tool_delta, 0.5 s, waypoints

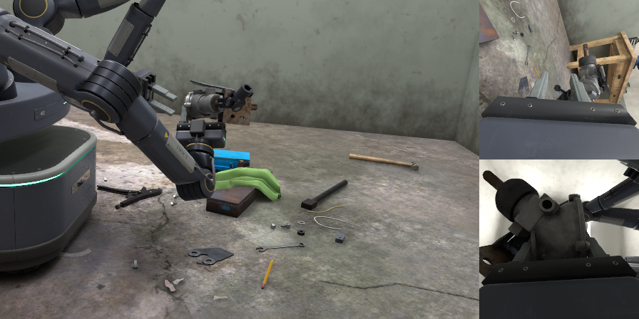R -65 218 1211, 0 -74 67, -97 16 17, 77. L -171 270 1394, 89 29 -35, 13 -90 -42, 40. Camera 612, 3 28 96, 100 -9 0

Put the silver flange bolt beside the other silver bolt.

R498500505498500498490 L487603531469479449500
